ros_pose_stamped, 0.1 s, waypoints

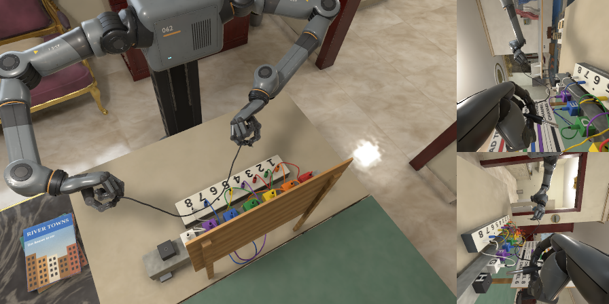R 545 -401 1136, 72 30 -63, -16 95 27, 0, tips 14 33 107, 25 54 109, 6 45 63, -14 43 57. L 535 8 1121, 83 -19 -53, 7 97 -24, 0, tips 11 -35 107, 25 -54 109, 6 -45 64, -14 -43 56. Base. Camera 931 -297 1896, -44 26 -86, 47 88 3
right_pose: {position: {x: 0.5447, y: -0.4012, z: 1.1357}, orientation: {x: -0.018, y: 0.903, z: 0.158, w: 0.400}}
right_gripper: {position: 0.0002}
right_thumb: {thumb_x: 0.0136, thumb_y: 0.0332, thumb_z: 0.1074}
right_index: {index_x: 0.0246, index_y: 0.0543, index_z: 0.1089}
right_middle: {middle_x: 0.0056, middle_y: 0.0454, middle_z: 0.0635}
right_ring: {ring_x: -0.0136, ring_y: 0.0432, ring_z: 0.0566}
left_pose: {position: {x: 0.5349, y: 0.0085, z: 1.1213}, orientation: {x: -0.029, y: 0.874, z: -0.125, w: 0.470}}
left_gripper: {position: 0.0000}
left_thumb: {thumb_x: 0.0110, thumb_y: -0.0351, thumb_z: 0.1067}
left_index: {index_x: 0.0245, index_y: -0.0536, index_z: 0.1093}
left_middle: {middle_x: 0.0056, middle_y: -0.0452, middle_z: 0.0635}
left_ring: {ring_x: -0.0136, ring_y: -0.0430, ring_z: 0.0560}
base: {forward: 0.0000, left: 0.0000, turn_left: 0.000}

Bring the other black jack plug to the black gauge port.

right_pose: {position: {x: 0.5624, y: -0.4105, z: 1.1457}, orientation: {x: 0.027, y: 0.879, z: 0.147, w: 0.453}}
right_gripper: {position: 0.0000}
right_thumb: {thumb_x: 0.0186, thumb_y: 0.0462, thumb_z: 0.1014}
right_index: {index_x: 0.0236, index_y: 0.0423, index_z: 0.1019}
right_middle: {middle_x: 0.0056, middle_y: 0.0451, middle_z: 0.0632}
right_ring: {ring_x: -0.0134, ring_y: 0.0424, ring_z: 0.0564}
left_pose: {position: {x: 0.5567, y: -0.0144, z: 1.1313}, orientation: {x: -0.096, y: 0.850, z: -0.113, w: 0.505}}
left_thumb: {thumb_x: 0.0228, thumb_y: -0.0582, thumb_z: 0.0936}
left_index: {index_x: 0.0226, index_y: -0.0323, index_z: 0.0922}
left_middle: {middle_x: 0.0056, middle_y: -0.0453, middle_z: 0.0627}
left_ring: {ring_x: -0.0134, ring_y: -0.0421, ring_z: 0.0556}
base: {forward: -0.0001, left: 0.0000, turn_left: -0.001}
